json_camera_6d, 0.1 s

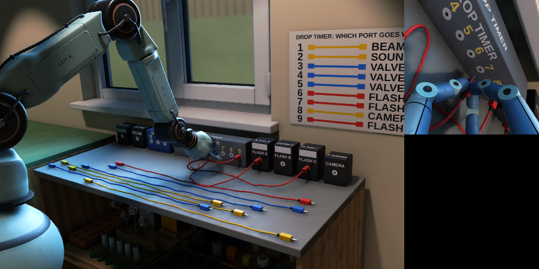R 43 69 1376, 53 32 78, 83 -37 -42, 4, tips 0 -13 145, 3 1 142, -11 8 146. Base. Camera 484, -6 -96 -27
{"arm": {"position": [0.043, 0.069, 1.376], "rotation": [-0.152, -0.873, 0.464, 0.832, -0.366, -0.416], "gripper": 0.004, "thumb": [0.000, -0.013, 0.145], "index": [0.003, 0.001, 0.142], "middle": [-0.011, 0.008, 0.146]}, "base": [0.000, 0.000, 0.000]}

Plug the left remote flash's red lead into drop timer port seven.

{"arm": {"position": [0.043, 0.069, 1.376], "rotation": [-0.152, -0.873, 0.464, 0.832, -0.366, -0.416], "gripper": 0.000, "thumb": [0.000, -0.003, 0.140], "index": [-0.003, -0.002, 0.137], "middle": [0.004, -0.002, 0.137]}, "base": [0.000, 0.000, 0.000]}
